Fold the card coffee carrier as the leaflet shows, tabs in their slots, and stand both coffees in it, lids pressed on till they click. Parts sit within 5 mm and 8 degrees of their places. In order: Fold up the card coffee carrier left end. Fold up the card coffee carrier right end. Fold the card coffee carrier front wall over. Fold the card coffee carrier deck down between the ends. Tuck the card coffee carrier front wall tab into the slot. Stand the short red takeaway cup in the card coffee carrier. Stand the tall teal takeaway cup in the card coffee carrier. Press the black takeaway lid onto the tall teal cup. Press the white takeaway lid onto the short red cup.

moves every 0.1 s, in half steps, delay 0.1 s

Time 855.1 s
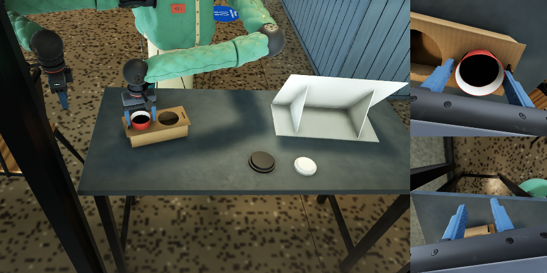C546 R389686461500600500466500594041e302643552 L450711469500600500406500466081e565647523

hold
L502482502
L501466504
L500446518500504500500
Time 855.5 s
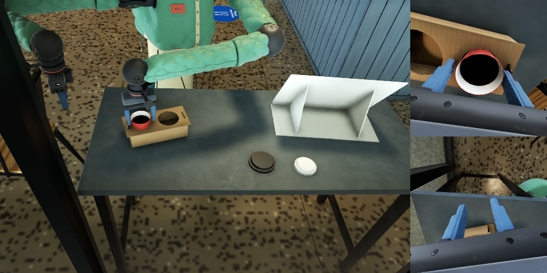C546 R389686461500600500466500594041e302643552 L450709469500600500406500466081e565647523

L499434539500508500529
L497440569500510500500
L495456597500510500500
L494470609500512500500
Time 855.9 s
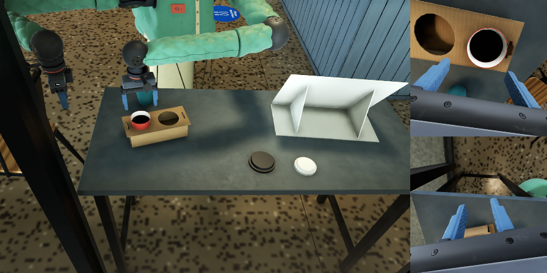C546 R389685461500600500466500594041e302643552 L450698480500600500404500471106e568641524

L495472612500512500500
L493474611502512500500
L493474611502512500500
L494484607502514500500
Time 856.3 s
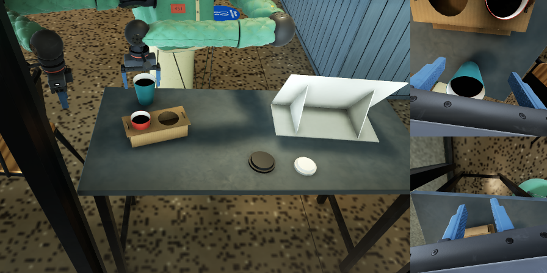C546 R389685461500600500466500594041e302643552 L448693503500600500402500480110e572637525

L496496600500514500500
L497514567500510500500
L499528533502506500500
L500524510502504498500
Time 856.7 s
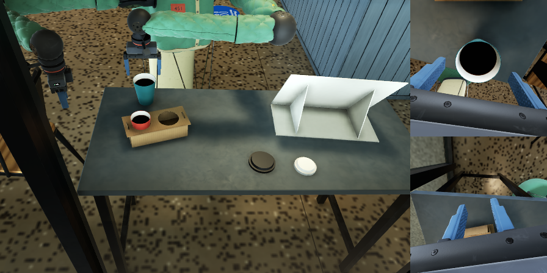C546 R389685461500600500466500594041e302643552 L447693519500600499401499488110e573637525

L502510502
hold
hold
hold
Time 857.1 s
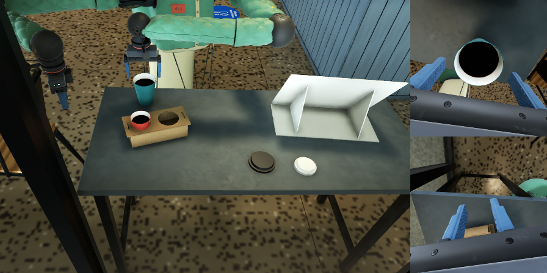C546 R389686461500600500466500594041e302643552 L447696520500600500401500489110e573638525

hold
L502506502
L500518502
L500528502
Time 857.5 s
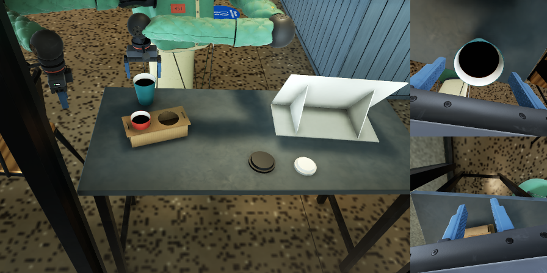C546 R389685461500600500466500594041e302643552 L447697520500600500401500489110e573639525

L502532502
L502528502
L502522502500500502477
L502512502
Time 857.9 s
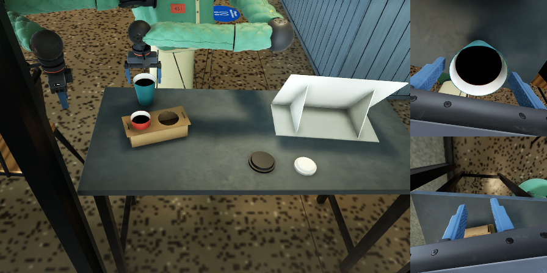C546 R389686461500600500466500594041e302643552 L447704520500600500401500489110e573643525

hold
L502500502
hold
L502500502500500500495
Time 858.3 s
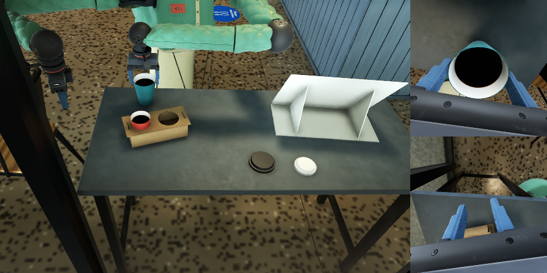C546 R389685461500600500466500594041e302643552 L447705520499600500401499489091e573644525

hold
hold
hold
L502490502
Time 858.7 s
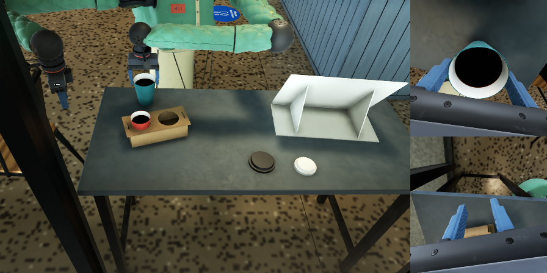C546 R389686461500600500466500594041e302642552 L447705520499600500401499489091e573644525

L502480502500502500500
L505458497500506500500
L511442486498508500500
L529438463498510500500
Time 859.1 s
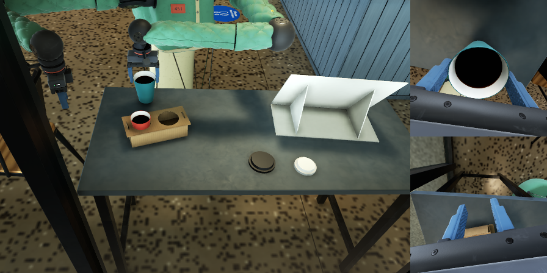C546 R389686461500600500466500594041e302643552 L448700519500600500400500492091e573642525

L544448440500512500500
L554458424500512500500e534488512
L557468419500512500500e528492510
L557468419500512500500e526492510
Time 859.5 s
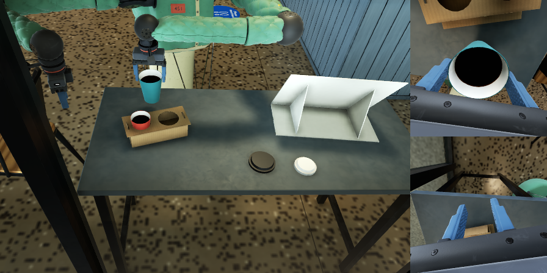C546 R389685461500600500466500594041e302642552 L457691505500600500400500501091e580637528

L557468421500512500500
L554468422498510500500
L554472424498510500500
L545484438498510500500
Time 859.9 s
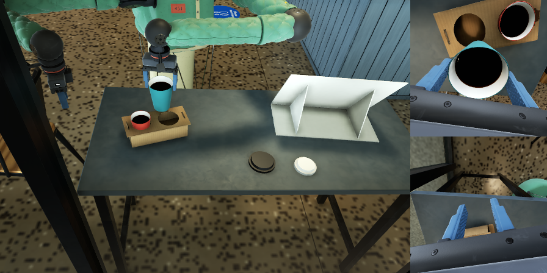C546 R389686461500600500466500594041e302642552 L469685487500600500400500509091e587635530

L535500455500510500500
L520512476
L508514494500504500500
L500508502
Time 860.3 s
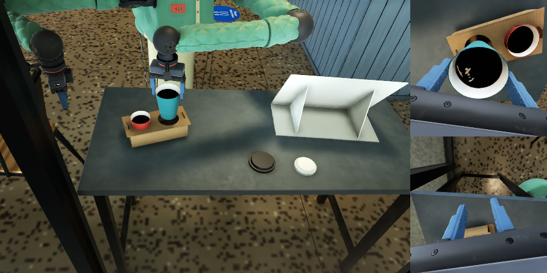C546 R389686461500600500466500594041e302643552 L475686479500600501401500515091e590636531

L499498504
hold
hold
hold
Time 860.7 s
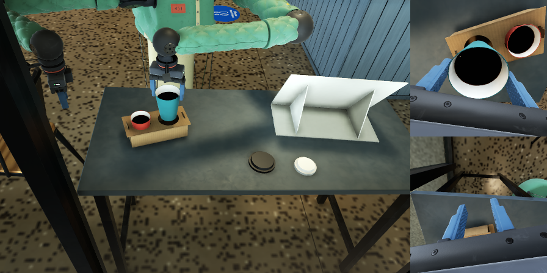C546 R389685461500600500466500594041e302643552 L475687479500600500401500516091e590637531

hold
hold
hold
hold
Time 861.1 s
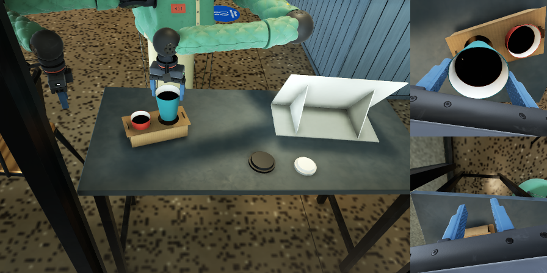C546 R389686461500600500466500594041e302643552 L475687479500600500401500515091e590637531

hold
hold
hold
hold
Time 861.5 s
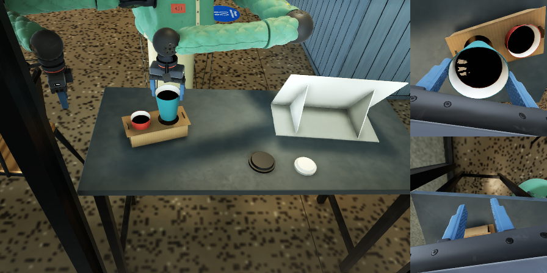C546 R389686461500600500466500594041e302643552 L475687479500600500401500516091e590637531

hold
L502508502
L502522500
L504542501
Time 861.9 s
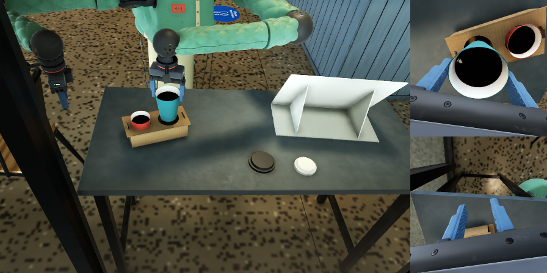C546 R389685461500600500466500594041e302643552 L475689479500600500401500516091e590637531

L503554503
L501556504
L500544502
L502528502
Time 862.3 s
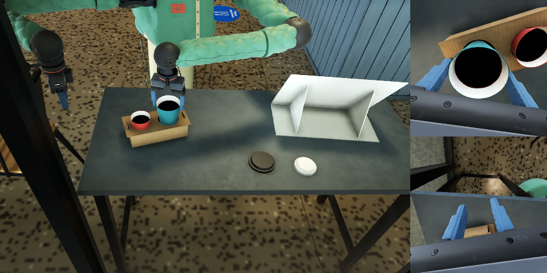C546 R389686461500600500466500594041e302643552 L475701478500600500401500516091e590643531

L501520504
hold
L502498502
hold
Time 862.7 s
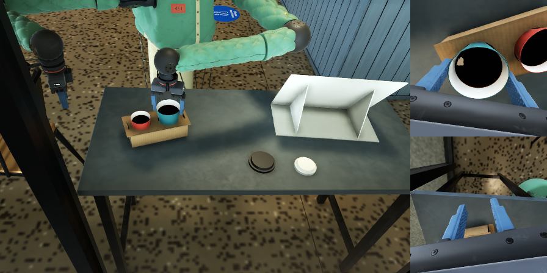C546 R389685461500600500466500594041e302643552 L475705478500600500401500515091e590646531

hold
R518498500500500500540 L500500502498500500515
R539500499500500500540 L500496502
R569504495500500500540 L502482502
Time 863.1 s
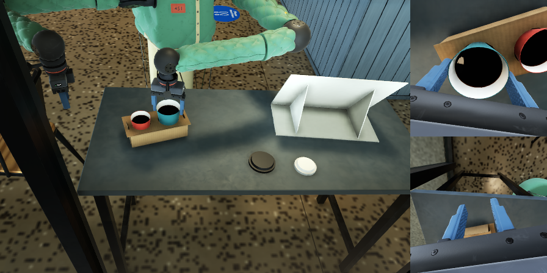C546 R391686461500600500466500594049e303642552 L475705478500600500401500516101e590646531

R594506492500500500536 L505464505
R611506490 L521448517
R613506489e566446415 L542446532
R613506491 L567462550
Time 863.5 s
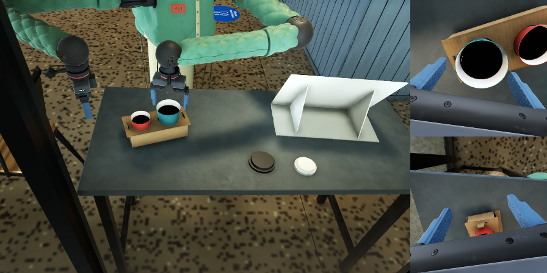C546 R411688458500600500466499594096e311634539 L477697480500600500401500516106e592643532

R613506491 L584484564
R613508491 L591496570e584504548
R613508489 L593500570e586504554
R611508488 L593500570e587502561
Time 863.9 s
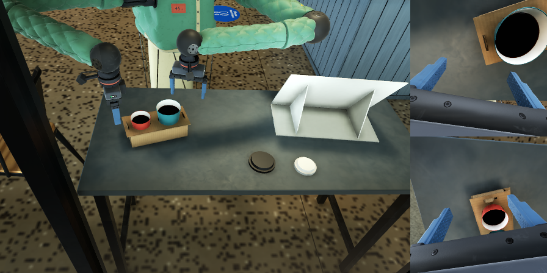C546 R435690456500600500466500594096e325625523 L495694493500600499401500516106e609641541

R611510488e595476425 L595502570
R613506489e598472428 L593496570
R611508490e602478431 L592498572
R610510492 L592500572
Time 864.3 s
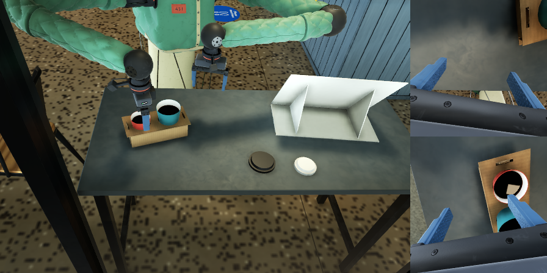C546 R459693453500600500466500594096e343618508 L514695507500600499401500516106e628640556

R611508488 L595500570
R613508489 L593500570
R611508490e612494447 L591500570
R611508490e613496452 L591498570
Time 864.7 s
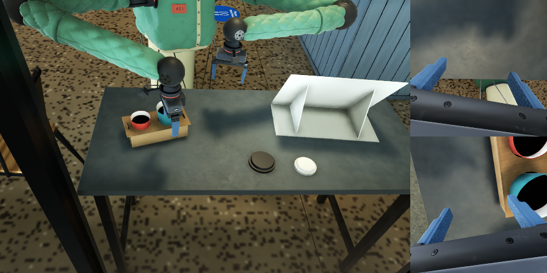C546 R482695450500600501466499594096e364615496 L534695522500600499401500516106e645642575

R611506488e617502455 L593498570
R611508490e618510459 L591498568
R609508490e617512465 L584500564
R611508488e620518468 L565498549
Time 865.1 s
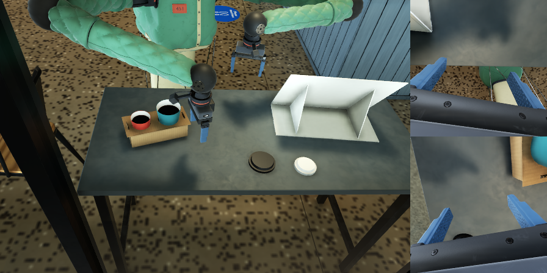C546 R506698447500600500466499594096e386614488 L554695536500600499401500516106e660643598

R609510488e621520472 L542498534
R607510487e622520478 L517498516
R607510487e623524482 L503498505
R608508485e622526488
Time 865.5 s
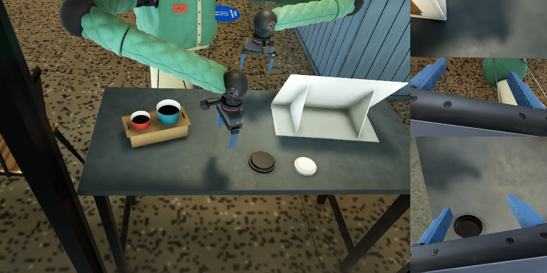C546 R530700444499600501466499594096e409616483 L562696542500600500401500516106e665644613

R607510487
R607514489
R603522490
R582548492
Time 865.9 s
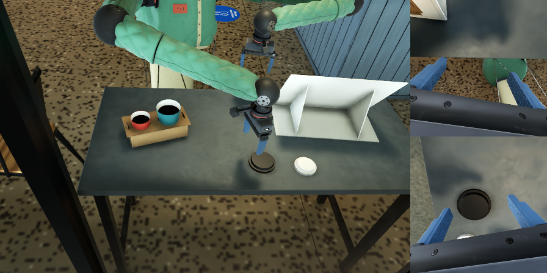C546 R554704441500600501466499594096e433620482 L562696542500600500401500515106e665644613

R552570495
R523568497
R504546499e531536501
R496520501
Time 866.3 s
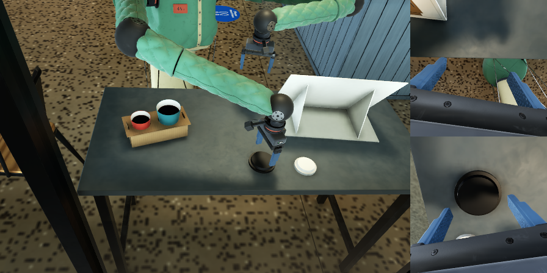C546 R564717440500600501466499594096e447629482 L562696542500600500401500516106e665643612

hold
R498496502
hold
hold
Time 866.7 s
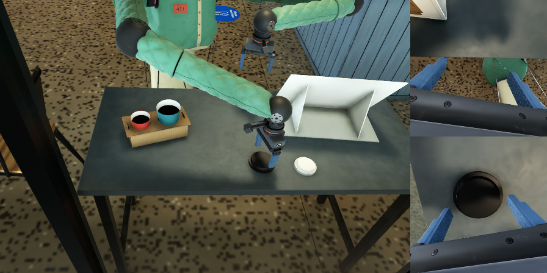C546 R564719440500600500466500594096e448629482 L562696542500600500401500516106e665644613

hold
R494498501 L496496499
R492498500 L494496499
hold
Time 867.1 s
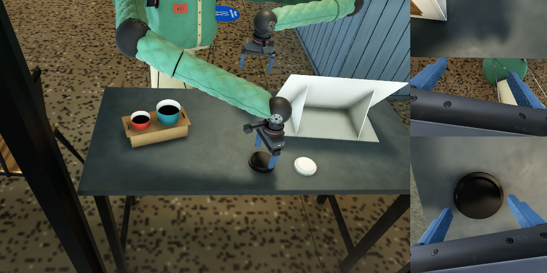C546 R564719440500600500466500594096e448630482 L562696542500600500401500516106e665644612

R496496501 L496498501
hold
hold
R498504500
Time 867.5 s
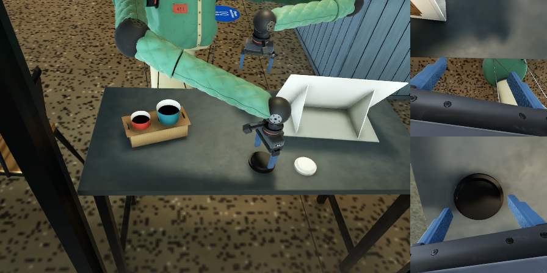C546 R563719440500600500466500594096e447630482 L561696542500600500401500516106e665644612

R496514499
R496522499
R498524502
R498518502
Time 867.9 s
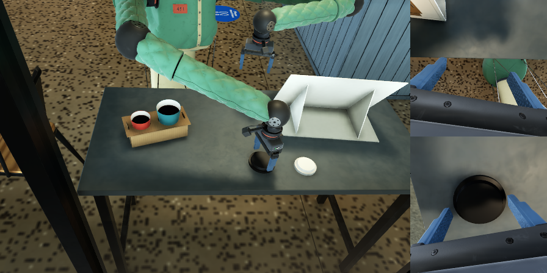C546 R563723440500600500466500594096e447631482 L561696541500600500401500516106e665644612

R498508502500500500483
R498502502
hold
hold
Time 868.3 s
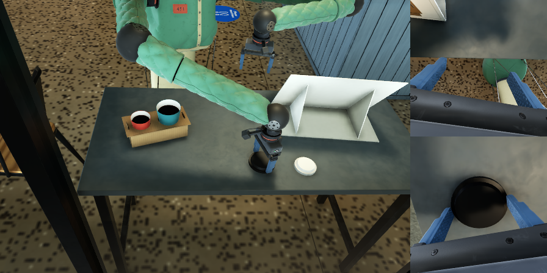C546 R563725440500600500466500594084e448633481 L561696542500600500401500516106e665644612

hold
hold
R498496502500500500496
hold
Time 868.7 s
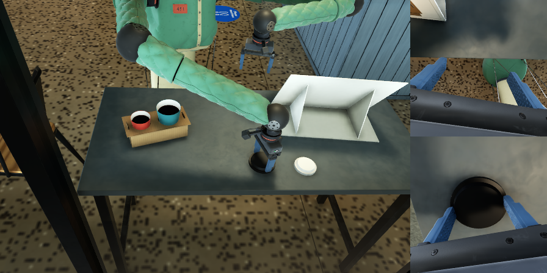C546 R563725440500600500466500594083e448633481 L561696541500600500401500516106e665644612

hold
hold
hold
R500496502
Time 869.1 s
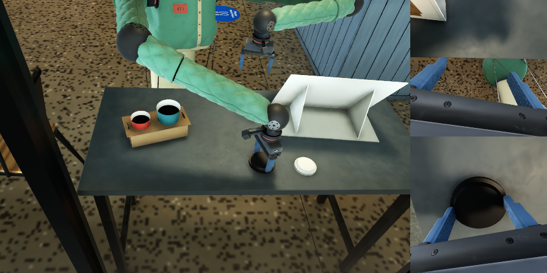C546 R563725440499600500466500594083e448633481 L561696542500600500401500516106e665644612

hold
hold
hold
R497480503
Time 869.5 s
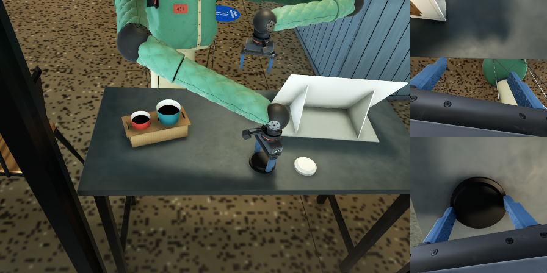C546 R563725440499600500466500594083e448633482 L561696542500600500401500516106e665644612

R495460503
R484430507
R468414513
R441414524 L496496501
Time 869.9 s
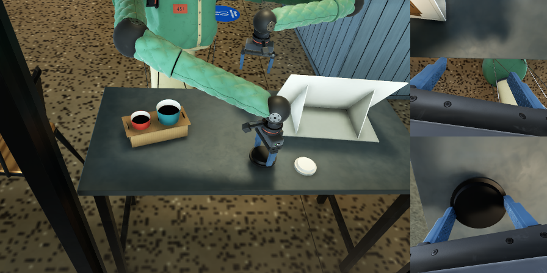C546 R561715441500600500466500594083e446629482 L561696541500600500401500516106e665644612

R420436535e429464498
R403454542e414468499
R400468545e411474503
R396474544
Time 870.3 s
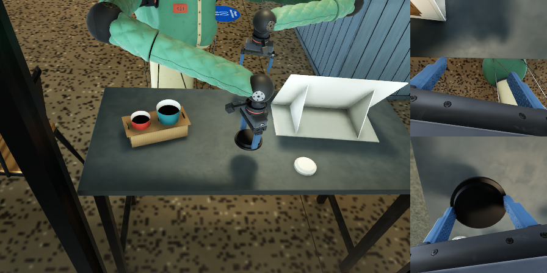C546 R545703448500600500466500594083e428618482 L561696541500600500401500516106e665643612

R396474544
R395474546
R395474546
R395474546e407488520
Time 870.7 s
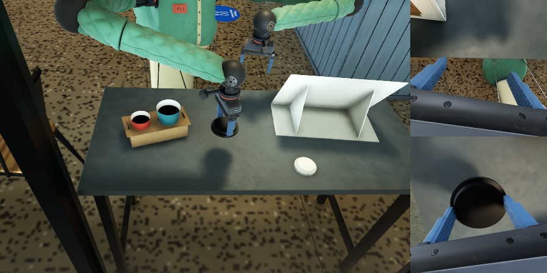C546 R524698457500600500466500594083e406613484 L561696541500600500401500516106e665644612

R395474546
R395472546
R393474546
R393474546
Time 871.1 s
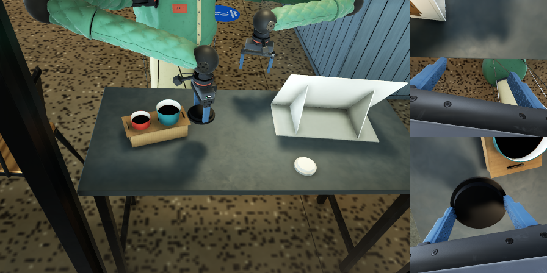C546 R502692467500600500466500594083e383609490 L561696541500600500401500516106e665644612

R396476544e407502539
R398478543e411506541
R407484541e417512541
R436504529e445518525
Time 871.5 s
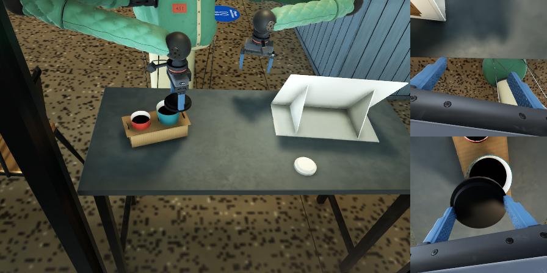C546 R481688476500600500466500594083e361609500 L561696541500600500401500516106e665644612

R472522514e485516503
R493522505
hold
hold
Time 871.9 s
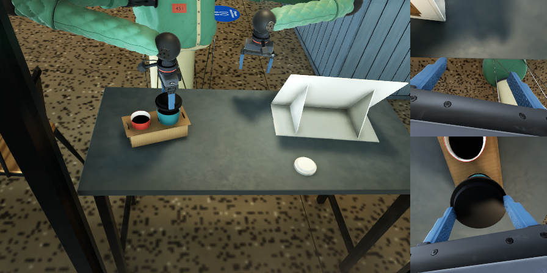C546 R475691478500600500466499594083e353612503 L561696541500600500401500516106e665644612

hold
hold
hold
R502498502
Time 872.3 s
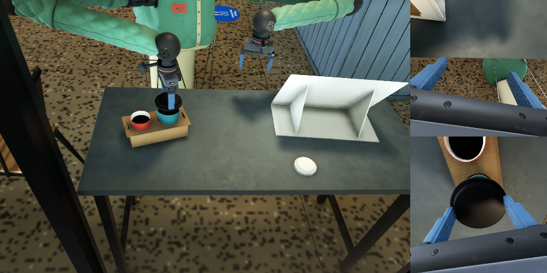C546 R475691478500600500466500594083e353612504 L561696541500600500401500516106e665644612

hold
R502498502
hold
hold
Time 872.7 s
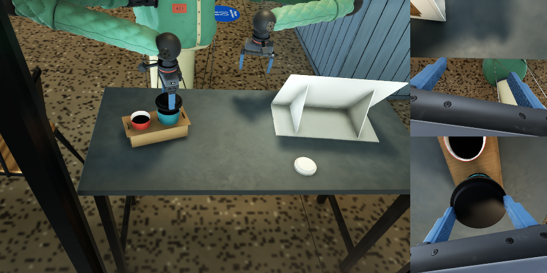C546 R475691478500600500466499594083e353612503 L561696541500600500401500516106e665644612

hold
R498510502
R498522502
R500524502
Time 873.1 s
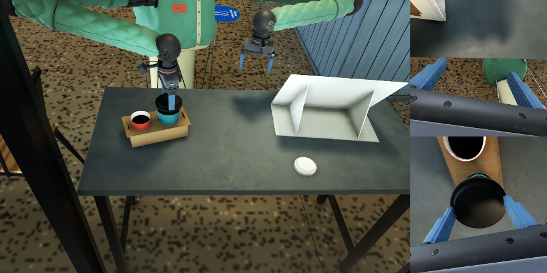C546 R475693478499600500466499594083e353613503 L561696541500600500401500516106e665644612

R500522502
R500518502
R500516502
R500516502
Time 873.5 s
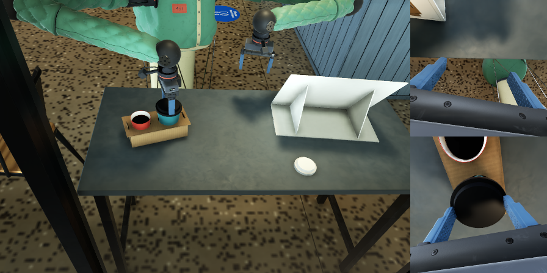C546 R475698478500600500466499594083e354615502 L561696541500600500401500516106e665644612

R499522504
R500522502
hold
hold
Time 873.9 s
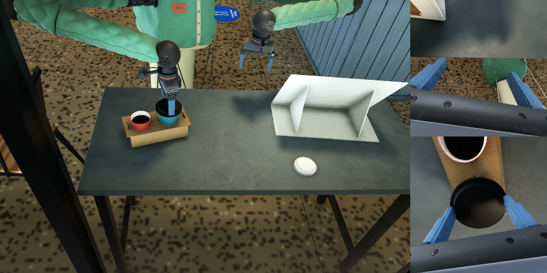C546 R475698478500600500466500594083e354616502 L561696542500600500401500516106e665644612

hold
R499508504e507500495
R499498504e507496497
R500490502e507496497
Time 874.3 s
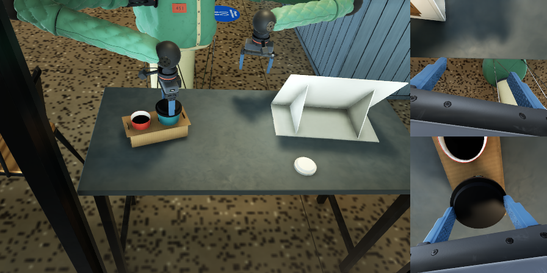C546 R475698478500600500466499594083e354615502 L561696541500600500401500516106e665644612

R500482502
R499482504
hold
hold
